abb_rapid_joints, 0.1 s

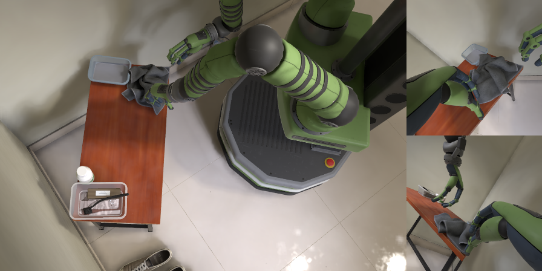R joints -32 75 -28 129 -17 -95 5, 551 10 586, 53 42 -74, 59 45 67, 29, tips 15 19 147, 23 63 143, 6 63 144. L joints -11 41 -16 125 4 -16 -21, 557 202 605, -10 2 -99, -97 21 10, 28, tips 15 -20 147, 23 -62 144, 6 -63 144. Torso joints 285. Camera 477 774 1915, -5 -35 -94, -98 -17 12
T_ROB_R: MoveAbsJ [-32.4,75.2,-28.0,128.6,-17.2,-94.7,4.6], vmax, fine, tool0;
T_ROB_R: g_MoveTo 29.3;
T_ROB_R: Set_thumb [15.0,18.8,146.8];
T_ROB_R: Set_index [22.8,63.1,143.4];
T_ROB_R: Set_middle [6.0,63.0,143.8];
T_ROB_L: MoveAbsJ [-10.6,41.5,-16.0,125.4,4.2,-16.5,-20.7], vmax, fine, tool0;
T_ROB_L: g_MoveTo 27.9;
T_ROB_L: Set_thumb [14.8,-19.5,146.5];
T_ROB_L: Set_index [23.3,-62.4,143.6];
T_ROB_L: Set_middle [5.9,-62.5,143.8];
Set_torso [285.1];

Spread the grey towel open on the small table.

T_ROB_R: MoveAbsJ [-31.7,76.2,-28.0,125.9,-17.4,-93.2,5.0], vmax, fine, tool0;
T_ROB_R: g_MoveTo 29.2;
T_ROB_R: Set_thumb [15.2,18.9,146.8];
T_ROB_R: Set_index [22.8,62.8,143.7];
T_ROB_R: Set_middle [6.0,63.2,143.8];
T_ROB_L: MoveAbsJ [-9.4,43.1,-15.4,122.9,3.7,-15.9,-20.5], vmax, fine, tool0;
T_ROB_L: g_MoveTo 27.5;
T_ROB_L: Set_thumb [14.4,-19.1,146.7];
T_ROB_L: Set_index [23.1,-62.5,144.0];
T_ROB_L: Set_middle [5.9,-62.5,144.0];
